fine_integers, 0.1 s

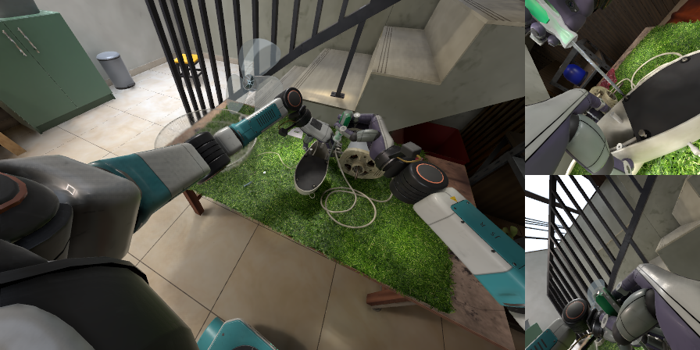R 631 89 272, -1 99 -12, 96 4 29, 9, tips 17 33 121, 21 60 122, 4 54 121, -12 55 118, -27 56 107. L 697 130 94, 20 -15 -97, -14 97 -18, 70, tips 15 -7 122, 20 -96 121, 3 -89 123, -12 -87 119, -28 -88 105. Camera 174 42 544, 53 35 -77, 55 -84 0
63075,8859,27160,-11215,-15243,-13476,858,1651,3345,12094,2099,5964,12221,435,5442,12066,-1173,5527,11827,-2750,5567,10730,69711,13020,9369,-2264,29344,-2449,7050,1512,-681,12211,2043,-9592,12110,343,-8870,12293,-1221,-8663,11925,-2764,-8802,10461

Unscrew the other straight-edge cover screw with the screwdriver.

62960,8919,26635,-9600,-16266,-11753,15,1609,6243,10687,2016,4567,11827,476,4870,11824,-1207,5250,11749,-2743,5559,10764,69733,13027,9290,-2265,29337,-2514,5569,1669,-2087,12118,2035,-9082,12214,384,-8135,12291,-1203,-8563,11941,-2757,-8806,10488
